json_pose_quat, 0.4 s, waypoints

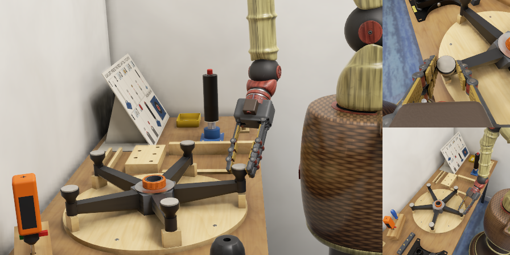R 328 176 113, 11 71 -69, 99 -15 0, 40. Base. Camera 86 1429 582, 27 -92 -28, -96 -27 -4
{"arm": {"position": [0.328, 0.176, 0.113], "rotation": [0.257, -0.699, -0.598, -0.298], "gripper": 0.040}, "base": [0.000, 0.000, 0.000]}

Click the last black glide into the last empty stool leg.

{"arm": {"position": [0.329, 0.175, 0.111], "rotation": [0.257, -0.697, -0.597, -0.302], "gripper": 0.050}}
